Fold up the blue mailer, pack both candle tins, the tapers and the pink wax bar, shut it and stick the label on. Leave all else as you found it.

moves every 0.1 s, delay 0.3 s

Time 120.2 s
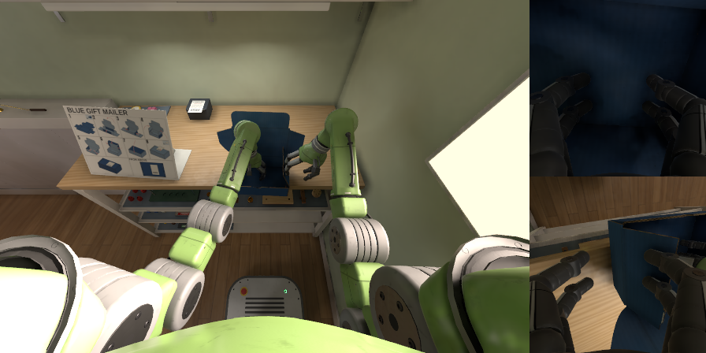C555 R528637355469595503406468509062t519460647i518538646m482539647r482460646e546598280 L483662370500600501400500501064t518540647i518460647m482460646r482540647e461611297 E500555

R488528501499500484500
R495520500499500490500m500504500
Ri500499500
hold
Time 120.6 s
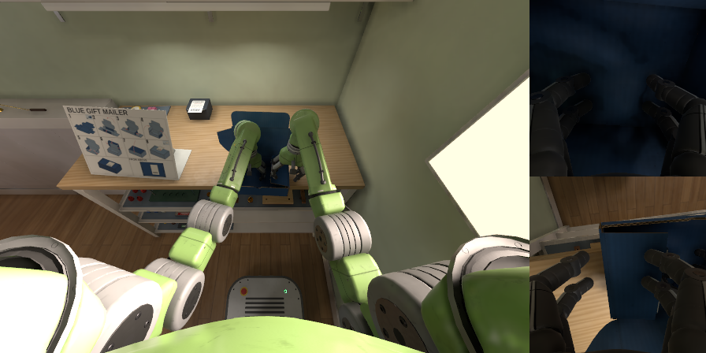C555 R519643356491600501401491509064t519460647i518540646m482538646r482460646e539599283 L483662370500600501400500501064t518540647i518460647m482460646r482540647e461611297 E500555

hold
R500502500m500501501r500501500 Lm500501500r500501501
R502505500501500501500t500505500i500495500m500495500r500505500 Lt500495499i500505500m500505500r500495500
R505509499502499502500 Lt500495500
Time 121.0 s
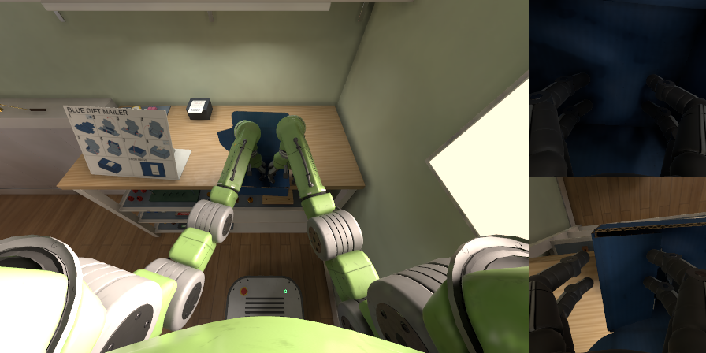C555 R518648356500600500400500509065t519460647i518541646m482541646r482460646e536601283 L483662370500600501400500501065t518540647i518460647m482460646r482540647e462611296 E500555

R507514498504499504500t500505500i500495500m500495500r500505500 Lt500495500m500505500
R507517498506500505500t500505500i500495500m500495500r500505500 Lt500495500i500505500m500505500
R507518498507501507500t500505500m500495500r500505500 Lt500495500m500505500r500495500
R507517498508501508500t500505500i500501500m500501500r500505500 Li500501500r500500501
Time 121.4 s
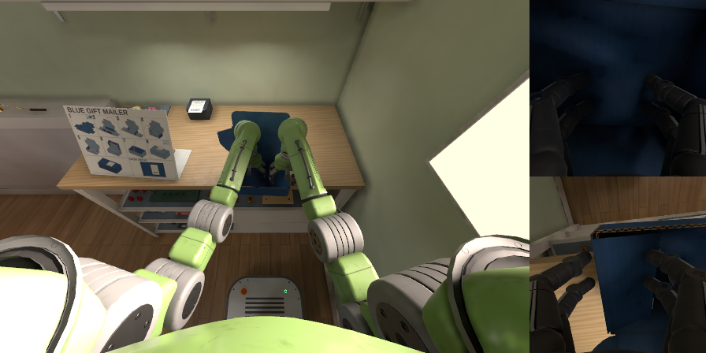C555 R518650356498600501400498509060t519464647i518539646m482539646r482463646e538602282 L483662370500600501400500501062t518537646i518459646m482463646r482539646e462611296 E500555

R506515499507500507500t500505500r500505500 Lt500495500m500505500
R505512499506500506500t500505500r500505500 L499506497t500495500r500501500
R504508499505501505500t500505500r500505500 L499490498m500505500
R503505499504501504500t500505500r500505500 L500472498t500495500m500505500
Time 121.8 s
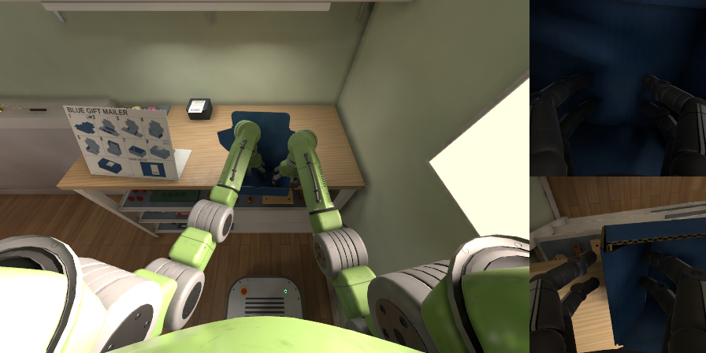C555 R521656355489599511401488509051t519469647i518536646m482535646r482468646e541610275 L483662370500600501400500501059t518535647i518460646m482466646r482538646e462611297 E500555

Rt500505500i500500501r500505500 L501455499t500495500m500505500
Rt500505500r500505500 L502453497500500499500t500495500m500505500
Rt500505500r500505500 L510462498500501494500t500495500m500505500
Rt500501500r500505500 L519474500500501489500t500495500m500505500
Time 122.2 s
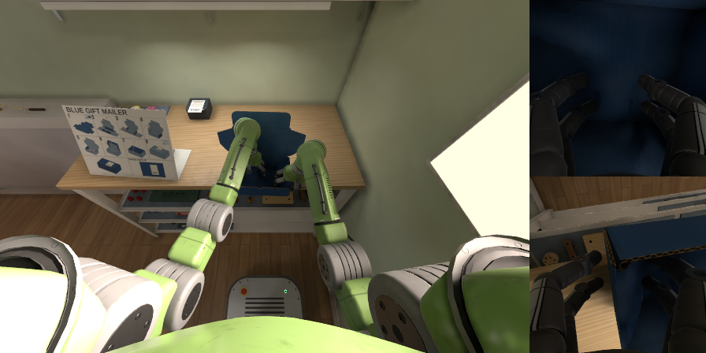C555 R522659354481597518402479508049t519475647i518540646m482538646r482474646e543614268 L483658369500600500400500501054t518530647i518460646m482470646r482539646e462609295 E500555

Ri500500499r500505500 L525484502500501485500t500495500m500505500
Rr500505500 L528487502500501482500t500495500m500505500
Rr500505500 L529489501500501481500t500495500m500505500
Rt500506498i500492499m500492499r500507497 L530489501500501481500t500495500m500505500
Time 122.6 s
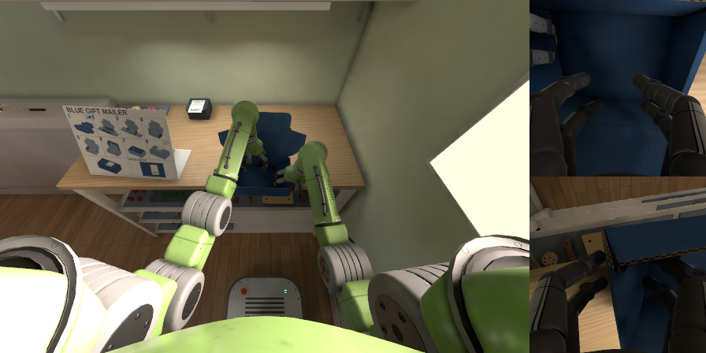C555 R522659355481596518403479508046t519479647i518541647m482539646r482480646e543614268 L487642369507600501400507502048t518524647i518460646m482475646r482539646e462600297 E500555

Rt500516494i500476496m500477495r500520491 L530493501501501482500t500495500m500505500
Rt500524489i500463490m500463489r500532482 L530496501501501482500t500495500m500505500
Rt500522489i500465489m500464488r500531482 L529498501501502481500t500495500m500505500
Rt500515492i500475492m500472490r500524486 L529498501500502481500t500495500m500505500
